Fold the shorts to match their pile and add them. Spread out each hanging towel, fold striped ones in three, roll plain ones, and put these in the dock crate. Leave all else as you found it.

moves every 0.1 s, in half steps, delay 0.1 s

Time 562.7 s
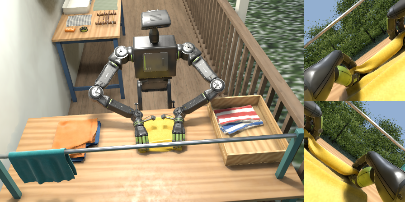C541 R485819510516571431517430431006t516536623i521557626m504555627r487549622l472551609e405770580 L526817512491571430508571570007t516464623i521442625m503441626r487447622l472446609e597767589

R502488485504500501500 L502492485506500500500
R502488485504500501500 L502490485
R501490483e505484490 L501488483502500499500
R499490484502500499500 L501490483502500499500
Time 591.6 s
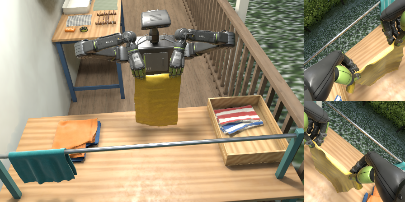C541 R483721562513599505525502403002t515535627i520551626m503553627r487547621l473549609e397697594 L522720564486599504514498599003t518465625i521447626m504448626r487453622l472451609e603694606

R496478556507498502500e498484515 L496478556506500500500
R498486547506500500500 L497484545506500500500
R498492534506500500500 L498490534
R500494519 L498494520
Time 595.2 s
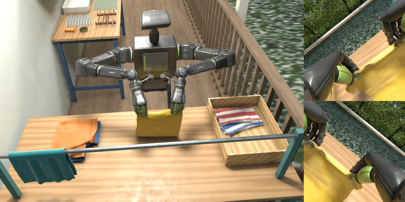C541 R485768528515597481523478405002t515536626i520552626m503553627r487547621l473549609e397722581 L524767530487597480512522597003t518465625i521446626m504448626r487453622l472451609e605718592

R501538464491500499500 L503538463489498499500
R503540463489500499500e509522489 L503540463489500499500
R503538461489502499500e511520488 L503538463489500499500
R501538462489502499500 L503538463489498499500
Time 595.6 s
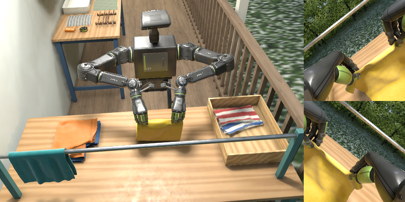C541 R485777519515595474522471407002t515536626i520552626m503553627r487547621l473549609e399727578 L524776521488595473511529595003t518465625i521446626m504448626r487453622l472451609e603725588

R501538464489502499500 L503536463489498499500
R501538464489502499500 L503540463490498501500
R501538462489500499500 L503540463489498499500
R503538461489500499500 L503538463489500499500e485530486
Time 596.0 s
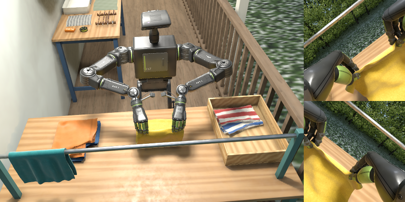C541 R486785510516593467522465409002t515536626i520552626m503554627r487547621l473549609e401734576 L525785512488593466510535593003t518464625i521446626m504448626r487453622l472451609e600733585

R503538461489502499500 L503538461489500499500e488530489
R500538460487502500500 L505538461487498500500t499480493e486534488
R500538460487502500500 L505538461489498499500
R502534460487502500500 L502534460489500499500
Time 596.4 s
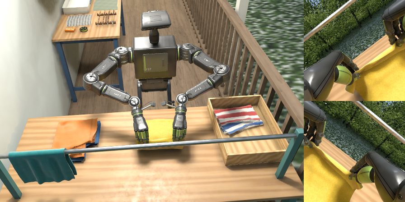C541 R487794501516590460521457412002t515536626i520552626m503554627r487547621l473549609e405742574 L525793503489590459510543590002t518464625i521446626m504448626r487453622l472451609e597739583

R502536460489500499500 L505538461490500501500
R502534460489500499500e526532490 L505536461487498500500
R500534460489502499500 L504534459487498500500
R500534458487502500500 L504534459487498500500
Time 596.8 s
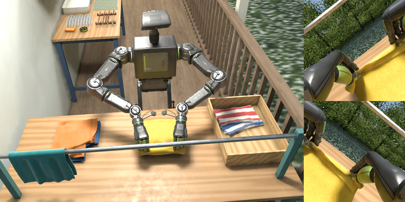C541 R487802491516587453520451415002t515536626i520552626m503554627r487547621l473549609e410749572 L526802493489587452510549586002t518464625i521446627m504448626r487453622l472451609e593748581

R501534458487502498500 L504534459487498500500
R502532460487502498500 L504532459487498500500i499514495e468540491
R500526466489500499500 L504524467489498499500e473530494
R499516475492500500500 L504518478492500500500e480522496
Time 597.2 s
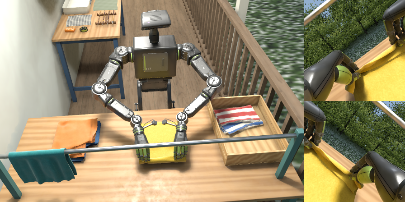C541 R488810482516583446520444420002t515536626i520552626m503554627r487547621l473549609e416758571 L526809484490583445509556582002t518464625i521445627m504448626r487453622l472451609e587756579

R499506490496502499500 L501508489e487516498
R499498498
hold
hold
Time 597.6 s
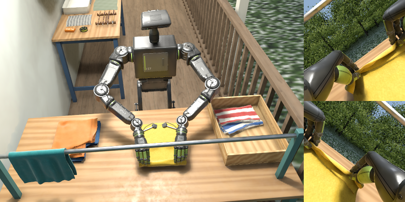C541 R488811480516582445519442420002t515536626i520552626m503554627r487547621l473549609e417760571 L526810482490582443509558581002t518464625i521445627m504448626r487453622l472451609e586758579

hold
R499494504498500501500 L503494503497498499500
R498490507496500499500 L502492508496498499500
R497488511494500500500 L502490512494498500500
R498488515492500500500 L502490514491498499500
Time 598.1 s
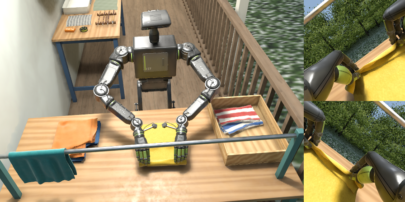C541 R488810481516581443519441422002t515536626i520552626m503554627r487547621l473549609e416760572 L526809483490581442509559580002t518464625i521445627m504448626r487453622l472451609e587758580

R497488516491502499500 L501490516491500499500
R497492518491502499500 L502492518491498499500
R498496520492500500500 L502496518492498500500
R498498520494500500500 L502500520494500500500
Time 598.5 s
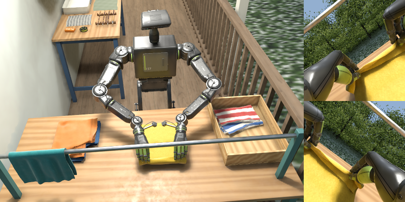C541 R488808485516576438518436426002t515536626i520552626m503554627r487547621l473549609e414762573 L526808487491576436508565576002t518464625i521445627m504448626r487453621l472451609e589761581

R498500520494502500500e495506504 L502500520494500500500
R496502520494502500500 L500500519494498500500
R496504520 L500504519496498499500
R497506518496500499500 L499506517
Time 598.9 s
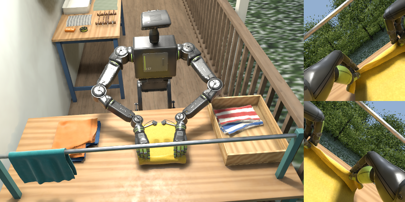C541 R487809488516574435517433428002t515536626i520552626m503554627r487547621l473549609e412764575 L526808490492574433508567573002t518463625i521445627m504448626r487453621l472451609e591763583

R498508513 L500508515497500499500e501504502
R497510511 L502510514e501504502
R497510509498500501500 L501508510498500501500e499506503
R498508507 L502508508
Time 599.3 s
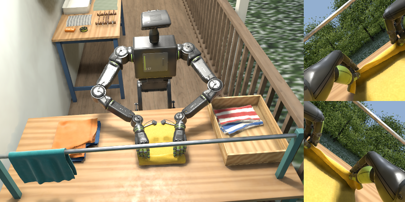C541 R487811491517573434517432429002t515536626i520552626m503554627r487547621l473549609e411766576 L526810493492573432508568572002t518463625i521445627m504448626r487453621l472451609e591764584

L501504504
R499500503
hold
hold
R499500503 L501500502
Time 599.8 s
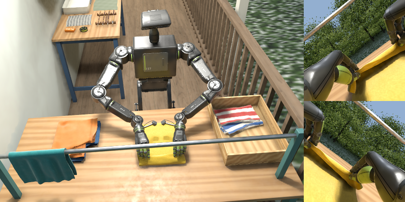C541 R487812491517572433517431430002t515536626i520552626m503554627r487547621l473549609e411767576 L526811493492573432508569572002t518463625i521445627m504448626r487453621l472451609e591765584

R497504503 L501504504
R497510503 L501510504
R497512503 L501514504
R499514503502502499500 L501516502
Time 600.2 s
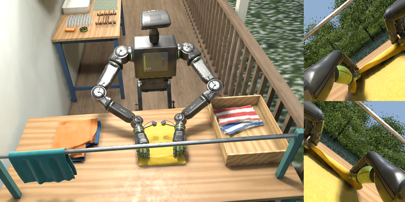C541 R487814492517573433517431430002t515536626i520552626m503554627r487547621l473549609e412768577 L526814494492573432508569572002t518463625i521445627m504448626r487453621l472451609e591766584

R497512499503502501500 L502516499502500499500
R498510494504500501500 L503512495
R499508490504500501500 L503510489504500499500
R498502488504500501500 L503506484506502500500
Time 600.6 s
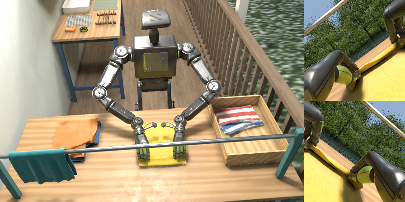C541 R487817491516574435517433428002t515536626i520552626m503554627r487547621l473549609e413769576 L526817492492574433509567573002t518463625i521445627m504448626r487453621l472451609e589768584

R500498485506500500500 L503500484506500500500
R499496484506500500500 L503498482506500500500
R499496484506500500500 L503498482506500500500
R499496484506500500500e511484488 L503496482506500500500e488486487
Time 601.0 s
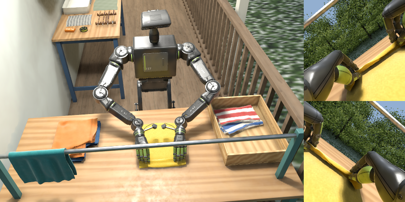C541 R488817487516577439517437425002t515536626i520552626m503554627r487547621l473549609e415767575 L526818489491577437509564577002t518464625i521446627m504448626r487453621l472451609e587766583

R499496484504500501500 L503496482504500501500
R498496486503500501500 L504496486504500501500
R498498492503500501500 L501498491
R499496496
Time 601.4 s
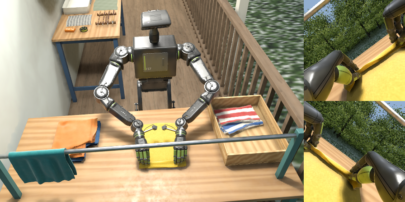C541 R488817484516579441518439423002t515536626i520552626m503554627r487547621l473549609e416765573 L526818486491579439509561579002t518464625i521446627m504448626r487453621l472451609e586764581

L502498499
L503498501
hold
R498498501503500501500i500487495m501492496l499500500 L503498501502500499500
R498498501511498501500t502516494i501495498m501499497r499506501l498506501 L501500502508500500500t499489495i500506497m500500498r500494501l499494501
R500498500519498500500t501499498i501509501m500511500r499515501l498517501 L501500502515502500500t498503498i500493499m500489499r500487501l498487501
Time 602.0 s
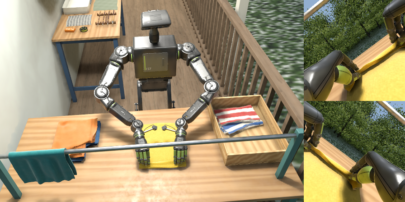C541 R488817484516580443518441422002t515536626i521552626m504554627r487547621l472549609e416764573 L526818485491580440509560579002t518464625i521446627m504448626r487453621l472451609e586764581

R500498500523498501500t500487498i499515499m500515498r499525502l500524500 L501498502519502500500t497514500i500484500m500482500r499480501l500476500
R501498502524498503500t500486498i499521500r500516500 L501496502521502502500t497516500i500483499m501486499r500480500
R501498504524498503500t499486499i499518498m500511499r501509499l501509499 L499496503523502501500t498513501i500486499m500489500l502488499
R499496504523498501500t499494500i500510499m500506500r501504499l501504499 L499496504523502501500t499505500i500495499m500495500r501493499l501495499
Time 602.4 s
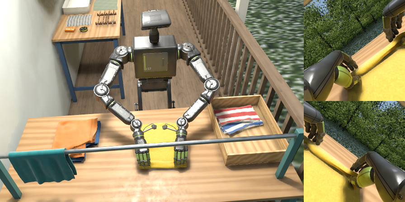C541 R487818484515589457520455413028t515524624i521567626m504568625r487569623l472572610e418756570 L527819486490588453510548587030t515476624i521430626m504431625r487432622l472428610e585757578

R499494504523498501500i501502499m500503500e518450484 L500496506523504501500t500503500e484452482
R500494506524496503500 L500496506523504501500l500499500
R499494504524496503500 L501494504523502501500i500501500
R499496504525498501500 L501494504523502501500t500500501
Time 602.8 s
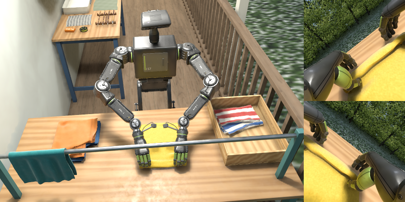C541 R487818486515596474523472407037t515521625i521572625m504572625r487572622l473575609e422746567 L527819487488594469511532594037t515479624i521427625m504427625r488427621l472425609e582747575

R498494507523498501500 L500490506523502501500t500499500
R496494508521498502500 L500490508523500501500e476464491
R500494506515500502500 L502492508515500500500
L500498506
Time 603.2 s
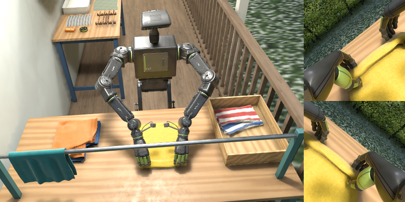C541 R486818487514599491524488404037t515521625i521572625m504572625r487572622l473575609e426739565 L527818488487598486512516598036t515479624i521428625m504427625r488427621l472425609e578740574

R502498506500500500500
hold
hold
hold
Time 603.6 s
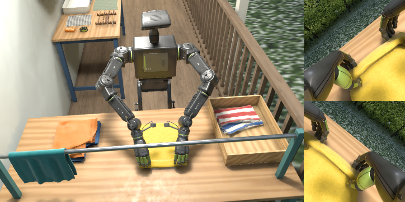C541 R487818487514599492524488404037t515521625i521572625m504572625r487572622l473575609e426739565 L527818489488598487512515598036t515478624i521428625m504427625r488427621l472425609e578740573

hold
hold
R499498504
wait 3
R500496506 L500498506
R500496513 L500498513 B503500500
R500498519 L500496519 B507500500
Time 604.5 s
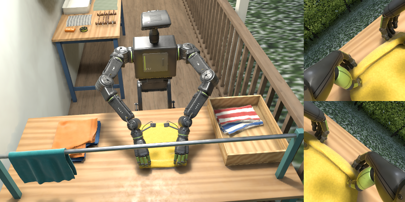C541 R486818488514599492524488404037t515521625i521572625m504572625r487572622l473575609e425739565 L527818489488598487512515598036t515478624i521428625m504427625r488427621l472425609e579740573

R498500521 L498498521 B511500500
R499500523 L498500521 B513500500
R499498525 L497500524 B513500500
R498496526 L498498526 B511500501
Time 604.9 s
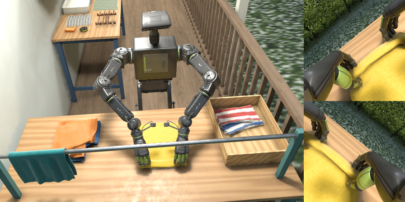C541 R487818487514599492524488404037t515521625i521572625m504572625r487572622l473575609e422739561 L527818489488598487512515598036t515478624i521428625m504427625r488427621l472425609e583740569

R498496521 L499496523 B508500501
R500496515 L499496517 B505500500
hold
R499498504
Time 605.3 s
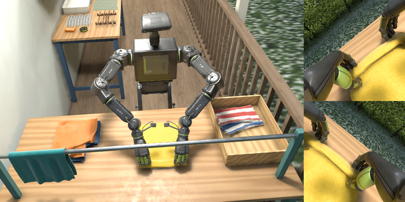C541 R487818487514599491524488404037t515521625i521572625m504572625r487572622l473575609e420738559 L527818489488598486512515598036t515478624i521428625m504427625r488427621l472425609e585740568

hold
hold
hold
R501496502502500499500t500503500i500501501r500497500l500497500 L500494500503500501500t500499500m500501500r500505500l500506500
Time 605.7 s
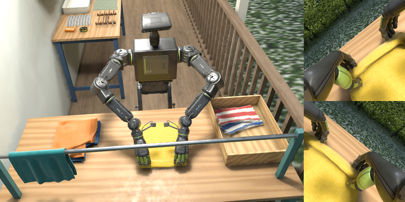C541 R487818488514599492524488404037t515521625i521572625m504572625r487572622l473575609e420738559 L527818489488598486512515598036t515478624i521428625m504427625r488427621l472425609e585740568

R500492500506500500500t501512498i499496500m500497500 L500490500506500500500t501490498i500505499m500503499
R501490496511500501500t500504500i500496500m500496500l500497500 L499488496511500501500t500497500i500504500m500504500r500502500l500502500
R501490491513500502500t501511498i500494499m500496499 L498488492513502502500t501489498i500506499m500503499r500503500l500502500
R503494489513500502500t500497501i500499500m500499500e521508493 L500488485515502502500t499502501i500500501m500501500r500499500l500498500e476502491
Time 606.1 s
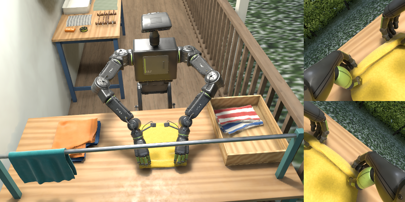C541 R487817487514599498524494403026t515528624i521569625m504569625r487569622l472572609e423736558 L527817488487599493512509599027t516473623i521432625m504430625r488431621l472430609e582736567

R502496487511498501500 L498494486515502500500t500490498i500504499m500503499l500499500
R503500484511498501500 L496500489513500500500t499505502i500498501m500500501
R503498484511500501500t500497500 L498498486511500501500t500505501
R502500487511500501500 L500500487513502500500
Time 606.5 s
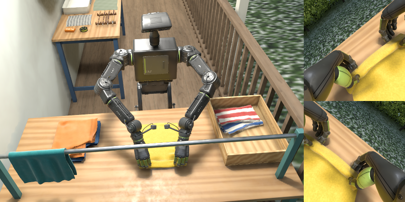C541 R487817483513599508525505403028t515526625i521569625m504569625r487569622l472571609e427740557 L526816485486599504513498599025t515472624i521432625m504432625r488431621l472429609e577739565

R501502489509498501500 L500502492513502502500i500499500
R500508494508498500500 L499506496511500501500t500501500
R500512500 L500510500506500500500
R499514503503500501500 L499512503
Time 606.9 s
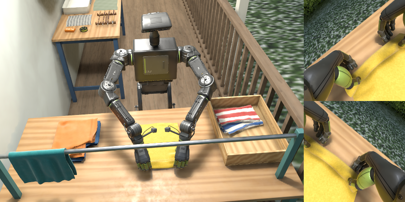C541 R488819481513598514526511404029t515525624i521569625m504569625r487569622l472571609e431744557 L526818483486598513514489598029t515475624i521431625m504431626r488431621l472429609e573744564

R501514502503500501500 L501512504502500499500
R501512502 L501510504
R499508504 L501508502
R499502504
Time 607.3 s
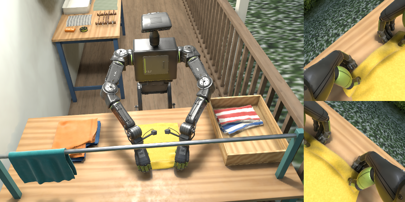C541 R488821481512598516526512404029t515525624i521569625m504569625r487569622l472571609e432746557 L526820483486598514514488598029t515475624i521431625m504431626r488431621l472429609e572746564

hold
L499498504
hold
hold
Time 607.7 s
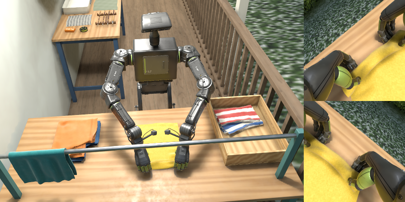C541 R488822481512598515526512404029t515525624i521569625m504569625r487569622l472571609e432746557 L526821483486598514514488598029t515475624i521431625m504431626r488431621l472429609e572746564

R498500507494502500500t500505500i500496500m500495500r500494500l500495500 L500498508496500499500t500495500i500505500m500506500r500505500l500505500
R497500511489502499500 L500498515489500499500
R496496514487502498500i500495500m500495500r500494500l500495500 L502496514487500500500i500505500m500506500r500505500l500505500e516474503
R497498511487502498500t500504500i500495500m500495500r500494500l500495500 L502496512487498500500t500496500i500506500m500506500r500505500l500506500e514480504
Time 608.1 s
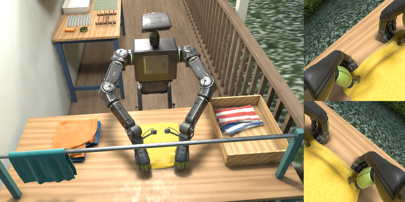C541 R487821483513599509525505403021t515529624i521566625m504565625r487564622l472567609e429743557 L527820485486599508514494599020t515471624i521435626m504437626r488435621l472434610e575742565

R497500511487502500500t500504500i500495500m500495500r500494500l500495500 L502498512485498498500t500496500i500506500m500506500r500505500l500506500
R497500511485500500500i500494500m500495500r500494500l500495500 L502500512485498500500i500506500m500506500r500505500l500506500
R497500511485500498500t500504500i500494500m500494500r500494500l500495500 L501498510487500500500t499496500i500507499m500507499r500505500l501506500
R497500509485502498500t500504500i500493500m500494500r500494500l500495500e492502500 L501498510487500498500t499495500i500508499m500507499r500505500l501506500e516508505
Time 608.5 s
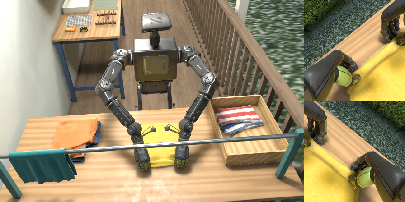C541 R487821484514599498525495403012t515533624i521561626m504559626r487557622l472561609e425741558 L527820486486599497513505599012t516468625i521441626m504442627r487441622l472441610e579739566

R496500508485502500500t500504500i500492499m500494499r500494499l500495500e483512505 L501500510485498498500t499495500m500508499r500505500l500506500e519514507
R499502509487502500500t500505500i500491499m500493499r500494499l500495500 L500500508485498500500t499494500i500507500m500507499r500505500l500506500
R497504509487502498500t500506500i500491499m500493499r500494500l500495500 L502502508487498500500t499492499i500507499m500508499r500505500l500506500
R496502508485500498500t500502500i499496499m501492499l500495500 L500502508487498500500t499497499i500509498m501503498r500505500
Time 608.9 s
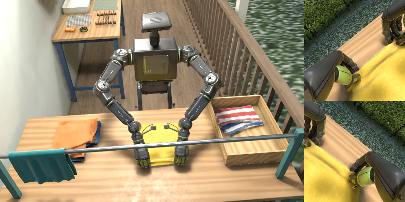C541 R487820485515598488523484404007t515534625i522557627m503555627r487549622l472554609e421743559 L527819487487598486512516598005t516466626i521445627m503447627r487448622l472448610e583741567

Rt500505499i499494498m501496498l501495500 L502502506491500499500t499490497m501505497r500506500
R499504503t501514496i499489497m501493497 Lt500481494i499511496m501508496
Rt501523493i499486495m501491496 Lt501473490i498514494m500510496
Rt502528490i498484494m501489495l500499500 Lt501472490i498515494
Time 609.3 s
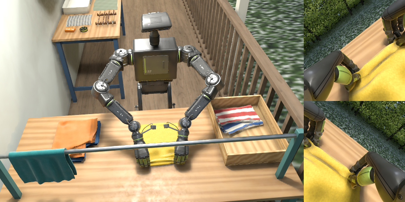C541 R487820485515597484523481405005t515534626i522554627m504554627r487547622l473549609e419745560 L527819487487598482512520597003t517465626i522447626m504448627r487453622l472451610e585743568

hold
Lm502509495
Ri499482493
Lt500473489m502510495
Ri498483493
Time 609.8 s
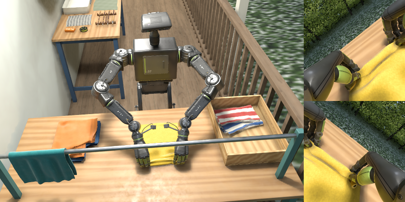C541 R487820485515598484523481405004t516535626i524553627m505555628r487547622l473549609e419745560 L527819487487598482512520597002t518464626i524447627m504448627r487453622l472451610e585743568

Rt501527489m500488494
R499502503498502501500
R497500503494502500500i498482493 L501500502494498500500
R495496504487502500500 L503494501487498500500
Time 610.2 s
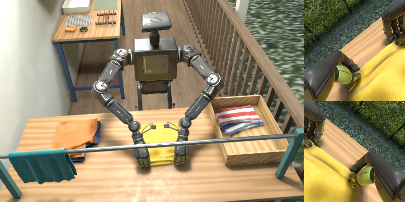C541 R487820485515597483523479405004t515536625i521555627m504555628r487547622l473549609e418746560 L527819487487597481512520597002t518464626i524447627m504448627r487453622l472451610e585744568

R495490504479502500500e480520510 L503488503480496498500
R495484506475504499500i493484494 L502484506476496497500
R496482508473504500500 L502484508472496498500e519530513
R497482509472502498500 L502484508472496498500
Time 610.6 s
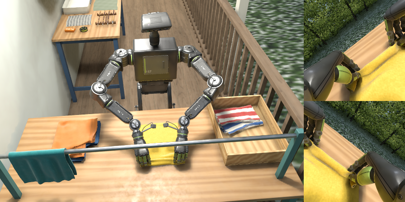C541 R486818485515593468521465409003t516535625i527552626m504555628r487547622l473549609e414751563 L527817487489594467511534593001t518464625i524447627m504448627r487453622l472451610e590749571

R497484509472502498500 L503486510472496498500
R497486511472504498500 L502488512472498498500
R498492513472504498500 L503492516472498498500
R497496518472502498500i493485494 L502494518474498498500
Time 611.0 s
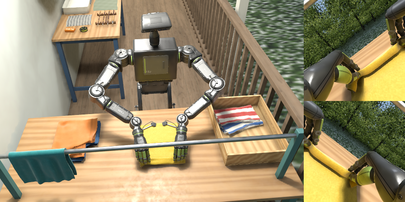C541 R486815487516583447518445419003t516536625i527552626m504555628r487547622l473549609e410759566 L527813489490583446509555583001t518463625i524446627m504447627r487453622l472451610e593757574

R496498522477502499500e493528513 L500498521477498499500
R496498522480502498500t502526490e497522509 L500498521479498500500
R497498516485502498500 L502500518485498500500
R497500511489500499500 L502500512491498499500
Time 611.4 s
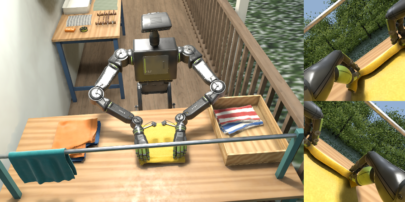C541 R486814490516575436516434427003t514536625i522553627m504555628r487547622l473549609e409765569 L526813492491575434508566575001t518463625i524446627m504447627r487453622l472451610e594763577

hold
R497500503
L503500501
hold
L503500503
